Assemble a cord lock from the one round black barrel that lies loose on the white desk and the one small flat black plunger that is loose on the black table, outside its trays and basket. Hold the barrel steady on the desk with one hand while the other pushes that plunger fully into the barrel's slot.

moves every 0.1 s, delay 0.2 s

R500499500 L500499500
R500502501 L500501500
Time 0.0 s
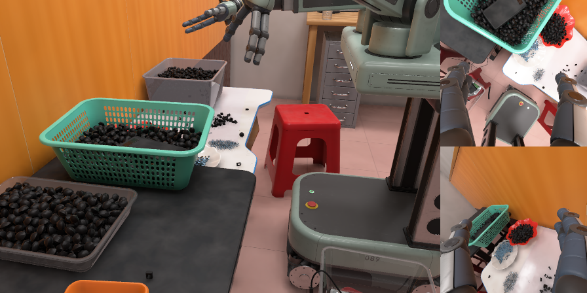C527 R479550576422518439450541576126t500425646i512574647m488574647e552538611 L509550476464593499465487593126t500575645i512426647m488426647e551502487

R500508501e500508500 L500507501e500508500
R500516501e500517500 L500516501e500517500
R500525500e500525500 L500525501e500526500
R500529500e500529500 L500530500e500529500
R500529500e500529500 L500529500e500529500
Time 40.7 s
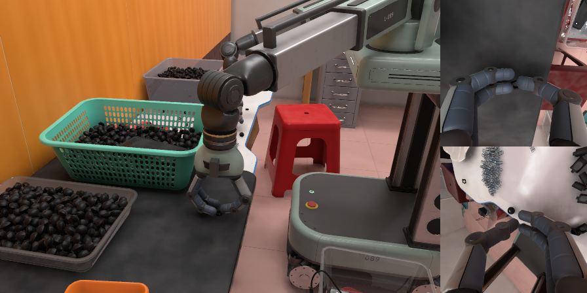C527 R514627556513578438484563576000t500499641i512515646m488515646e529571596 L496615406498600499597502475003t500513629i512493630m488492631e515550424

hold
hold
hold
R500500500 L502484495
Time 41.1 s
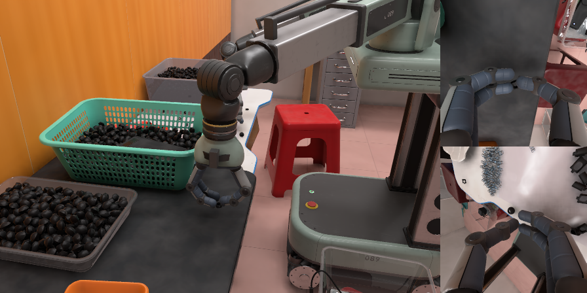C527 R514627556513578438484563576000t500499641i512515646m488515646e529571596 L496611406498600499597502475003t500512629i512493630m488492631e515547424

R500500499 L504467490498498501500
L505444491496496504500
R501500499 L504430497493493508500
R501501499500499500500 L501421506492489512500
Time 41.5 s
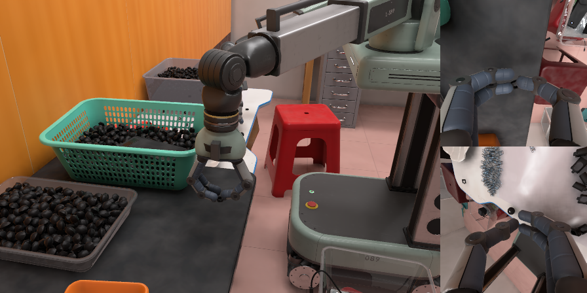C527 R513628556513578438484563576000t500499641i512515646m488515646e529571596 L497607405498600499597502475003t500512629i512493630m488492631e516543423

R501501498 L498419514491486516500
R500501497 L492423523491480521500
R500501497 L487430531492475526500
R501501497 L481444538495471530500
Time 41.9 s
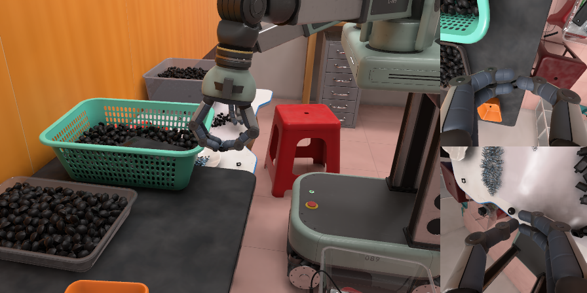C527 R514628555513578438483563576000t500499641i512515646m488515646e529571596 L497578406483598487598515489003t500512629i512493630m488492631e523522429

R501501497500499500500 L477459542499469533500
R501502497 L473474546504468534500
R501502496 L472485548509469534500
R501502496 L471494551515470534500
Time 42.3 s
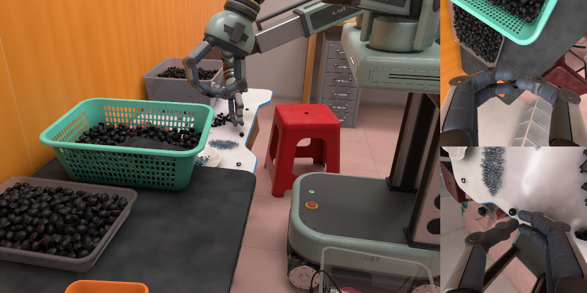C527 R514629554514578438483563576000t500499641i512515646m488515646e529572594 L491560416461588473588544516003t500512629i512493630m488492631e533510449

R501501496500499500500 L472500553519471533500
R500501497 L472503557524472531500
R500502497 L472505560528474528500
R501502497 L473507563532475525500
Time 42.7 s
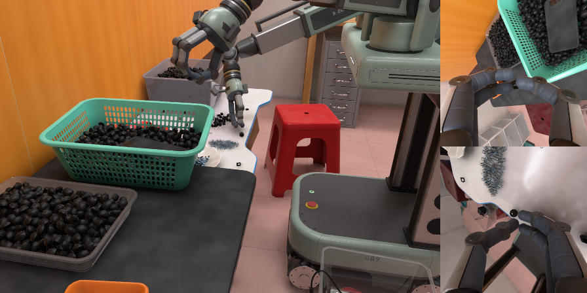C527 R514630553514578439482563576000t500499641i512515646m488515646e529573593 L479556436437570465546569556003t500512629i512493630m488492631e538516469

R501502496 L476509565535476523500
R501501496500499500500 L480512568537476519500
R501502496 L484516569539477515500
R501502497 L489522571540477511500
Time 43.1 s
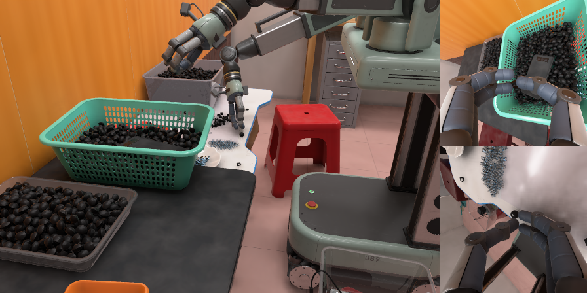C527 R514631552515578439482563576000t500499641i512515646m488515646e529573592 L470559455428562469509553584003t500512629i512493630m488492631e536522485

R501502497 L496527571541476506500
R500501497 L505533571540475501500
R500501498 L512537569538475496500
R500501498 L520542565534475491500
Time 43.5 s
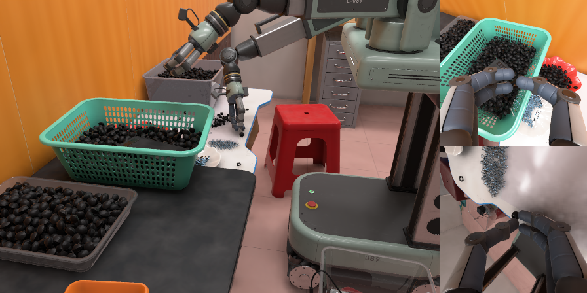C527 R515631550515578439481563575000t500499641i512515646m488515646e528574591 L466567483427565479474502596003t500512629i512493630m488492631e535527500

R501501498500499500500 L525545560530476487500
R501501498 L531548556526477484500
R501501498 L535549552523477483500
L539551547520478481500
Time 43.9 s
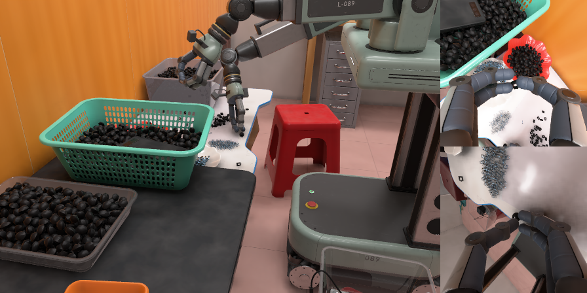C527 R515632549515578439481563575000t500499641i512515646m488515646e528575590 L472581504438577487449473581003t500512629i512493630m488492631e534532514

R500500498 L541552543517479480500
L542554539514480479500
R500500499 L544555537512482479500
R501501499 L546556532510483480500
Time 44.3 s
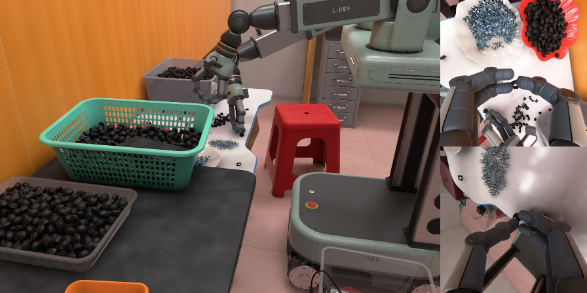C527 R515632549516578439480563575000t500499641i512515646m488515646e528575589 L487602523462592495421470553003t500512629i512493630m488492631e535540524

L546556527509485481500
L542550520507488484500
R500500499 L537543514505492487500
R500500499 L530534508503495490500
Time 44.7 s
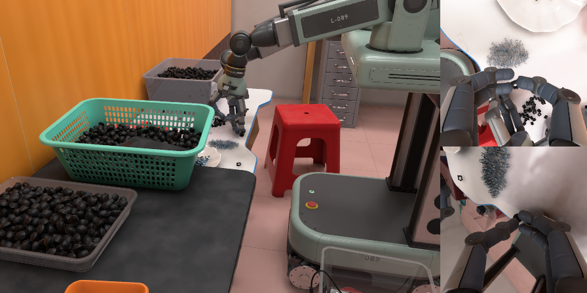C527 R515633548516578439480563575000t500499641i512515646m488515646e528575589 L504622534485599501406485532003t500512629i512493630m488492631e536552531

L523527504502497493500
R500500499 L517520502502498495500
L513515501
R501500499 L510510500501500498500
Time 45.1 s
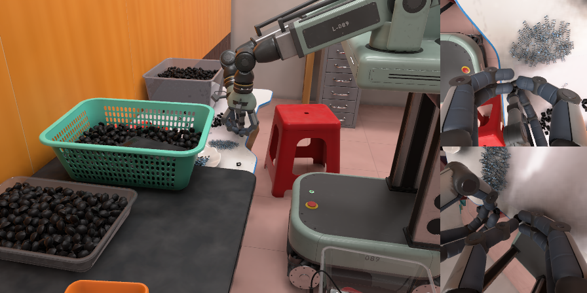C527 R515633548516578439480563575000t500499641i512515646m488515646e528575589 L514634537496600504403495526003t500512629i512493630m488492631e539562532

L507508499
L504504499
hold
hold
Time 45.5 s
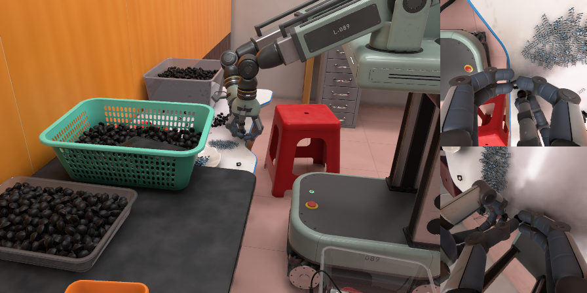C527 R515633548516578439480563575000t500499641i512515646m488515646e528576588 L518638537498600505403497525003t500512629i512493630m488492631e541566531

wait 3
L500500500
hold
hold
R500500500 L499500502
R500501500 L499501504
R501501500 L499501506
R501501499 L499501506500501500500
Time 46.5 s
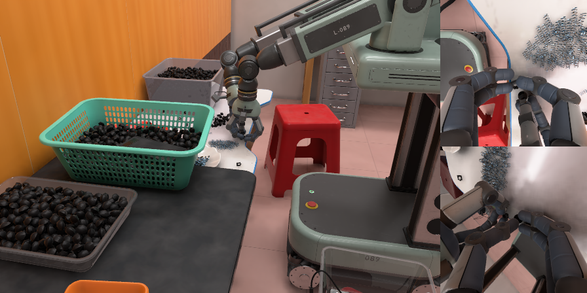C527 R515633547516578439480563575000t500499641i512515646m488515646e528576588 L518639537498600505403497525003t500512629i512493630m488492631e541567531

L499501505
R500501499 L498501505
L499500504
R500500499 L499500504
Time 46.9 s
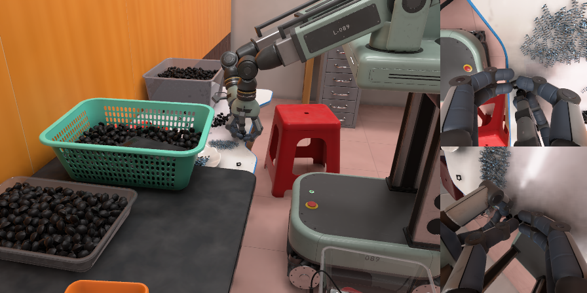C527 R516634547516578439480563575000t500499641i512515646m488515646e529576588 L517640539498600505403497526003t500512629i512493630m488492631e540567533

hold
hold
R500500500 L500499500
hold
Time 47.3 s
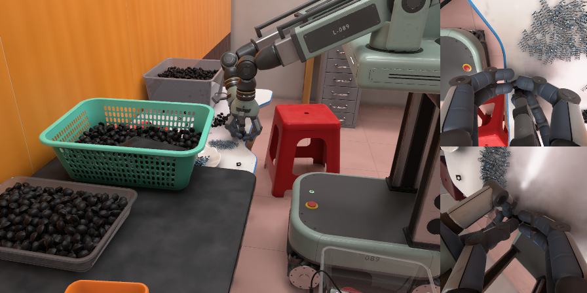C527 R516634547516578439480563575000t500499641i512515646m488515646e529576588 L517640540498600505404497526003t500512629i512493630m488492631e540568534

Rt500499501
Rt500498502
L500498500
Ri500500501m500500501
hold
Rt500501500m500500502
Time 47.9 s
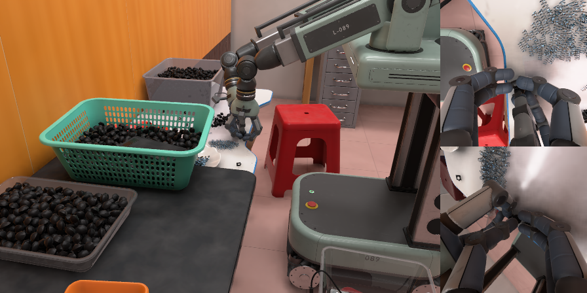C527 R516634547516578439480563575000t500498642i512515646m488515646e529576588 L517640540498600505404497526003t500512629i512493630m488492631e540567534

Rt500502498i500500501
Rt500503498
Rt500503497m500501500
Ri500501500m500502499
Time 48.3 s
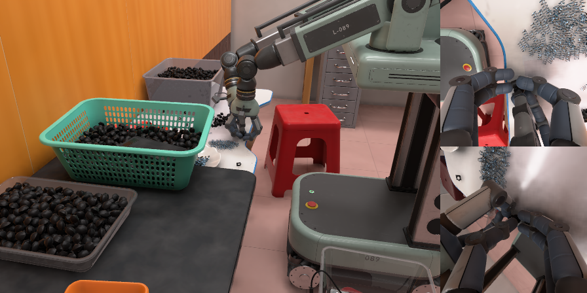C527 R516634547516578439480563575000t500498643i512514647m488514647e529576588 L517639540498600505404497526003t500512629i512493630m488492631e540567534

Ri500502499m500503498
Rt500500499
Rt500499501i500503499m500501500
Rt500497502i500501499m500500501
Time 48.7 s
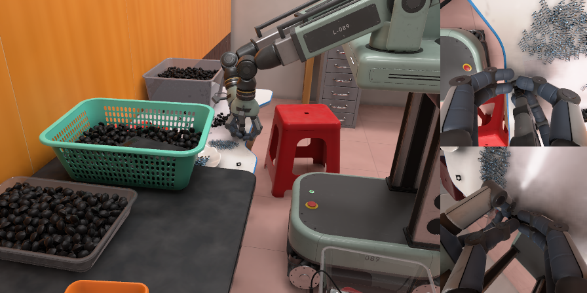C527 R516634547516578439480563575000t500500640i512514647m488514647e529576588 L517639540498600505404497526003t500512629i512493630m488492631e540567534

Rt500497504i500501500m500500502 L499499501
Ri500501501m500499502
Rt500499503i500501503m500500502
Rt500500501i500499502
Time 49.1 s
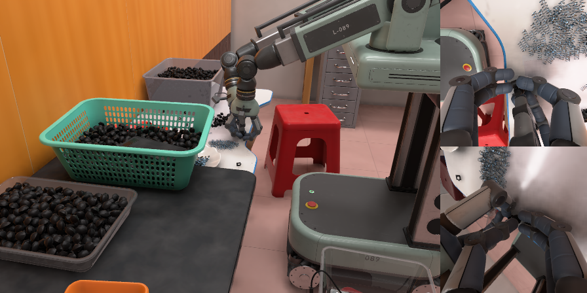C527 R516634547516578439480563575000t500498642i512515645m488515646e529576588 L517639540498600505404497526003t500512629i512493630m488492631e540567534

Rt500501499i500498502 L500499501
L500499502
Ri500501499m500501498
Ri500504498m500505498 L499499502
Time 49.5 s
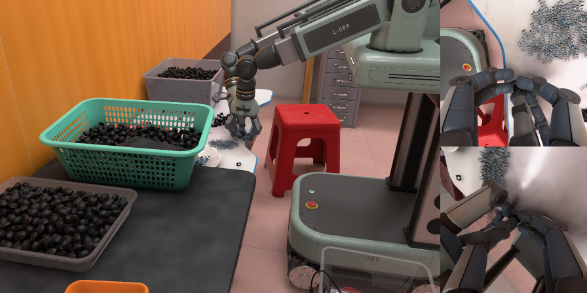C527 R516634547516578439480563575000t500498643i512514648m488514648e529576588 L517639540498600505404497526003t500512629i512493630m488492631e540567534

Rt500500499i500506498 L499499502
Ri500501499m500501499 L499499502
Rt500501499m500499501 L499499502
Rt500501499i500498502m500498502 L499500502
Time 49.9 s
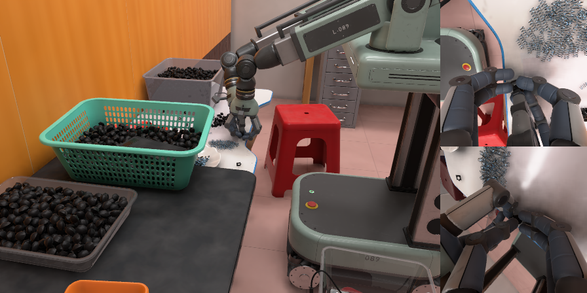C527 R516634547516578439480563575000t500499642i512516646m488516646e529576588 L516639541498600505404497526003t500512630i512493630m488492631e540567534

Ri500497502m500497502 L499500503501500500500
Ri500496502m500498502
hold
Ri500499500 L500499501
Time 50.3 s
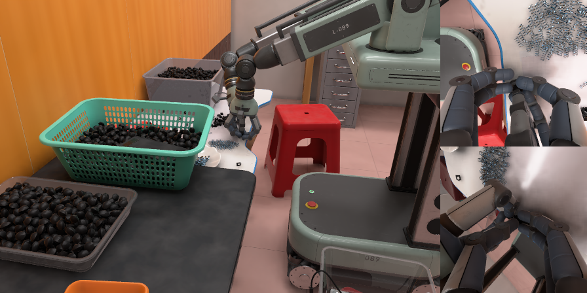C527 R515634547516578439480563575000t500499641i512514647m488514647e529576588 L516639542498600506404497526003t500512629i512493630m488492631e539567535

hold
hold
Ri500502499m500502499 Lm500501500
Ri500504498m500506498 Lt500499500
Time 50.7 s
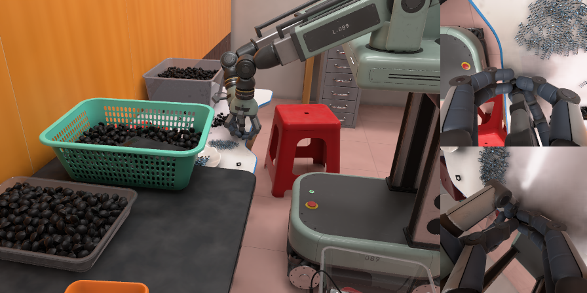C527 R515634547516578439480563575000t500499641i512513648m488513648e529576588 L516639542498600506404497526003t500512629i512493630m488491631e539567535

Ri500507499m500508499 Lt500502500i500498500m500498500
Ri500506498m500508498 Lt500503500i500497500m500497500
Lt500503500i500497500
Ri500503501m500504501 Lt500501500i500496500m500497500
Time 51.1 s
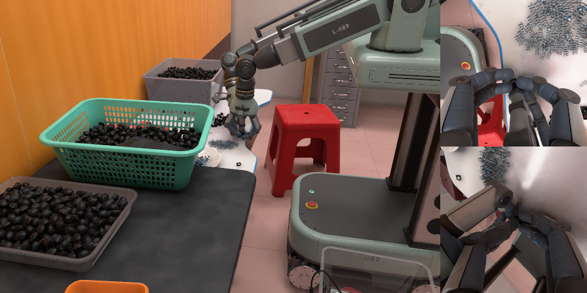C527 R516634547516578439480563575000t500499641i512516646m488516646e529576588 L516639542498600506404497526004t500513630i512492630m488491631e539567535

Ri500500503m500502503
Lt500499500
hold
hold
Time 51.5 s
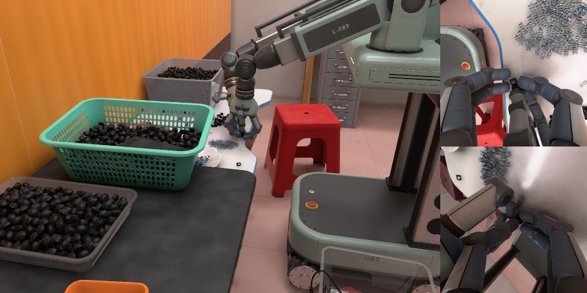C527 R516634547516578439480563575000t500499641i512517646m488517646e529576588 L516639542498600506404497526009t500514630i512488630m488488631e539567535

hold
L500499499
L501499498
L502499494499502502500
L501499491499505504500
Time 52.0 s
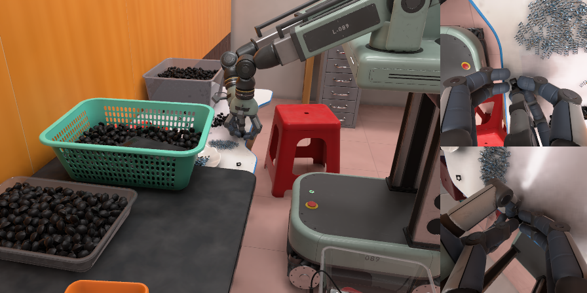C527 R516634547516578439480563575000t500499641i512515647m488516647e529576588 L516639542498600506404497526009t500514630i512488630m488487631e539567535

L498499489499507507500
L494499490500508509500
L492500494501504507500
L492500498
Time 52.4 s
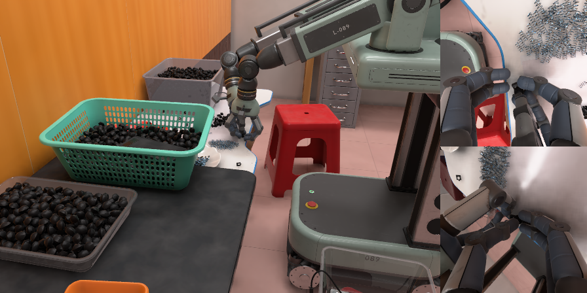C527 R516634547516578439480563575000t500499641i512515647m488516647e529576588 L516639539494600505405493531009t500514630i512488630m488487631e542567533

L494500500501499501500
hold
hold
hold
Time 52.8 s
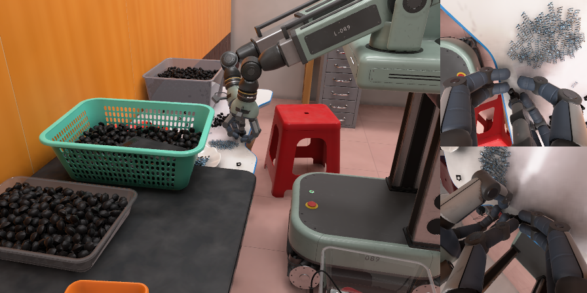C527 R516634547516578439480563575000t500499641i512515647m488516647e529576588 L514639538489599507407487534009t500514630i512488630m488487631e542567531

hold
L499500503500501500500
L498500505
R501502499 L498500506500502500500
L498499505
R501502498 L498499505
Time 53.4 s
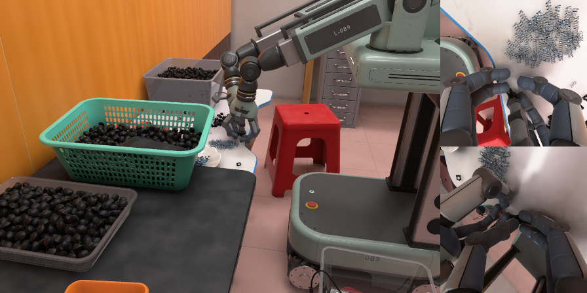C527 R516634547516578439480563575000t500499641i512515647m488516647e529576588 L513639539489599507407487534009t500514630i512488630m488487631e542567532

Ri500499499m500498500 L498499506500501500500m500501499
R501501497i500498499m500497500 L499500506
R501501496m500496501 L499500506500502500500
Rm500495501 L499500507m500504498
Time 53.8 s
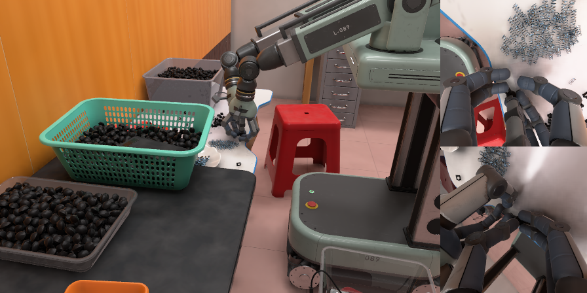C527 R516634547516578439480563576000t500499641i512515647m488516646e529576588 L512639540489599507407487535010t500514630i512488630m488486631e541567533

R501501495i500497500 L499499507
R501501496 L499499507500501500500m500504499
R501501496m500497499 L499499506m500504499
Rm500498498 Lm500505498
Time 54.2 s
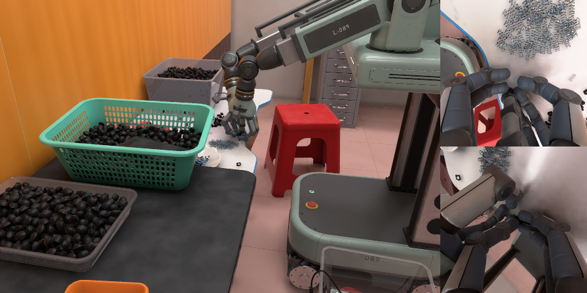C527 R516634547516578440480562576000t500499641i512515646m488514647e529576587 L512639542489599507408487537010t500514630i512488630m488486631e541568534

Rm500499497 Lm500506498
hold
Lm500507497
Ri500500501m500499501 Lm500508497
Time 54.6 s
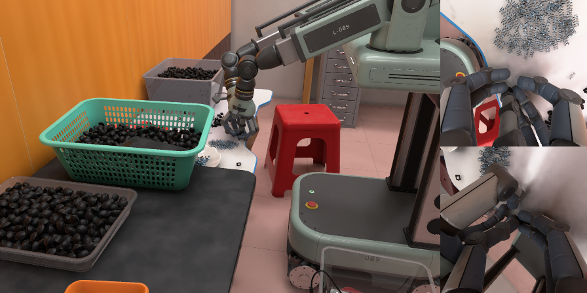C527 R516634547516578440480562576000t500500641i512515647m488515646e529576587 L512639542489599507409487539010t500514630i512488630m488485631e541567534

Ri500500501
R501501498i500499500m500499500 L499500502m500509496
R500500500t500498500i500501499m500501499 L500499500
R500500503t500496500i500504499m500503499 L501499497m500510496
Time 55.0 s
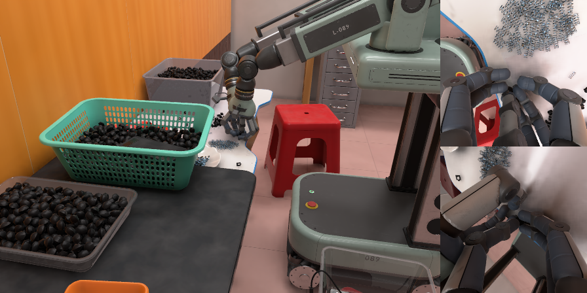C527 R516634547515578440480562576000t500500641i512515647m488516646e529576587 L512639543489599507409487539010t500514630i512488630m488484632e541568535

R499497505i500504500m500504500 L501496494m500509496
R499491507498500499500 L500490491
R498484510497500499500t500498501 L499482487m500503498
R497475514494500499500t500492502i500499500m500499500 L497473480m500496502
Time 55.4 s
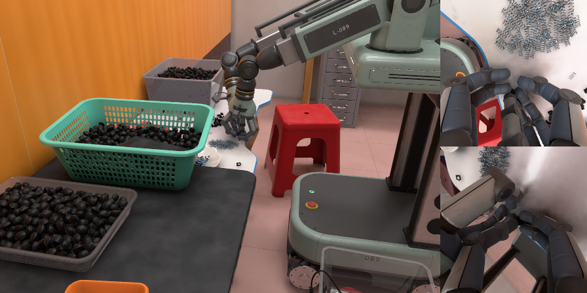C527 R516634547516578439480563575003t500497640i512517646m488517645e529576588 L512639542489599508409487538007t500514630i512488630m488491629e541567534

R495468518492500498500t500489504i500498500m500497501 L495466473m500494503
R495463520490500497500t500489504 L493464468
R495464520489500497500 L492466467m500496501
R496468518489500498500t500496501 L493472470
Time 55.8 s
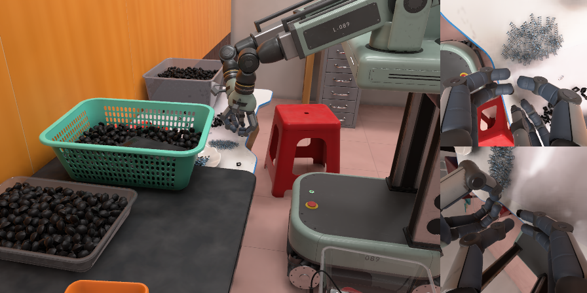C527 R515627552517574435481567572010t500490642i512518646m488518646e528572594 L511631535489599508408487538007t500514630i512488630m488491629e541561529

R497475514491500498500 L494479476
R498485508494499499500 L496487486
L498494494
hold
